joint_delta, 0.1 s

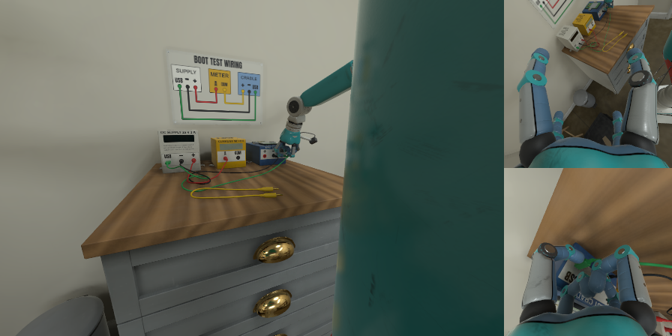R joints 63 109 -87 79 103 -47 -66, 385 -757 39, 32 -26 -91, 62 78 -1, 18, tips 0 -16 111, 12 0 74, 0 15 112, 0 0 73. L joints 87 58 -15 106 -68 86 -65, 384 127 428, 26 -79 -55, -87 -45 23, 126, tips 0 73 123, 73 0 123, 0 -73 123, -73 0 123. Torso joints 406. Base. Head -58 13. Camera 126 -79 156, 52 -83 -23, -85 -53 0

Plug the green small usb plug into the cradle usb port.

R500502501503497499503501t500500500i571500543m500501499r394500524 E500500
